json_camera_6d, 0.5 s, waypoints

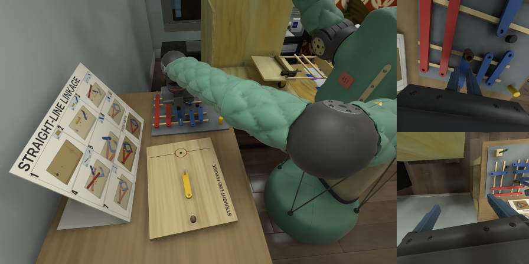R -96 -513 879, 2 71 70, 26 68 -69, 110. L -73 -66 819, 1 71 70, 99 -12 10, 17. Camera 576, -1 -71 -71
{"right": {"position": [-0.096, -0.513, 0.879], "rotation": [0.965, -0.195, 0.172, 0.260, 0.677, -0.689], "gripper": 0.110}, "left": {"position": [-0.073, -0.066, 0.819], "rotation": [-0.154, -0.692, 0.705, 0.988, -0.117, 0.102], "gripper": 0.017}}

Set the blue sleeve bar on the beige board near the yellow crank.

{"right": {"position": [-0.095, -0.513, 0.879], "rotation": [0.966, -0.194, 0.173, 0.260, 0.678, -0.688], "gripper": 0.110}, "left": {"position": [-0.044, -0.013, 0.726], "rotation": [-0.714, -0.486, 0.504, 0.700, -0.513, 0.497], "gripper": 0.000}}
